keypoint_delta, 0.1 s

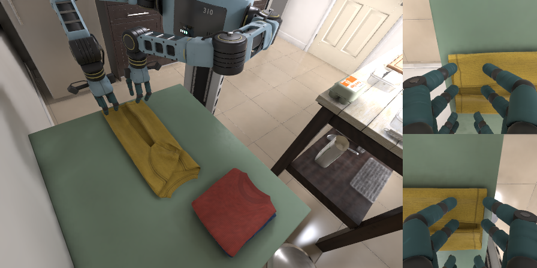R -274 545 557, 6 100 5, -62 0 78, 34, tips 19 -25 131, 19 25 131, -19 25 131, -19 -24 131. L -173 534 624, -5 100 -4, 60 0 -80, 34, tips 18 25 131, 19 -25 131, -19 -25 131, -19 25 131. Base. Camera 596, 11 76 64, 99 -14 0

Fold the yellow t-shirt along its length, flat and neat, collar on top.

R500500500503500496498500503t500501500i500500500m500501500r500500500 L491508505502500495494500500t500500500i500500500m500500500r500501500 B500500500
